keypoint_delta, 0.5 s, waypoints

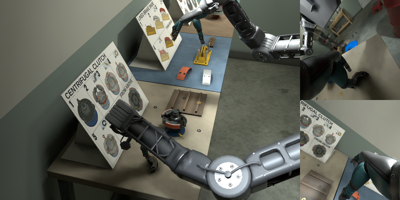R 160 542 1288, 0 100 0, -94 0 34, 96, tips 15 -12 123, 21 106 124, 4 106 125, -13 107 122. L 19 757 833, -4 97 23, -99 0 -16, 15, tips 15 -25 125, 15 -69 125, 6 -43 74, -10 -40 66. Base. Camera 802, 0 55 84, 100 -1 0

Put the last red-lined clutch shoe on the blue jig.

R500500500 L503524494494501498503501500t500499499i500500500m500500500r500499499
